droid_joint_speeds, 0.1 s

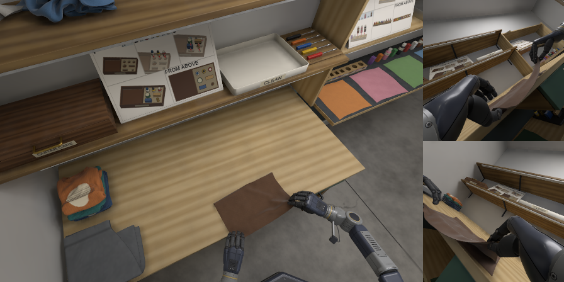R joints -6 -5 21 74 107 -56 -115, 490 -128 59, 63 49 -60, 48 37 80, 0, tips 15 42 125, 22 50 126, 6 50 125, -13 47 122, -27 49 109. L joints 44 -5 -16 63 106 -72 -125, 458 149 27, 67 -52 -53, -42 33 -85, 29, tips 15 -25 124, 21 -69 125, 4 -69 125, -13 -69 122, -28 -71 109. Torso joints 677. Base. Camera 338 322 1063, 50 -22 -84, -42 -91 -1

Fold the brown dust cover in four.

[-0.03, -0.01, -0.02, 0.19, -0.17, 0.11, 0.24, 1.00, 0.000, 0.000, 0.000, 0.000, 0.000, 0.000, 0.000, 0.000, 0.000, 0.000, 0.000, 0.000, 0.000, 0.000, 0.000, -0.04, -0.08, -0.04, 0.09, 0.02, 0.08, -0.02, 0.70, 0.000, 0.000, 0.000, 0.000, 0.000, 0.000, 0.000, 0.000, 0.000, 0.000, 0.000, 0.000, 0.000, 0.000, 0.000, 0.000, 0.000, 0.000, 0.00]
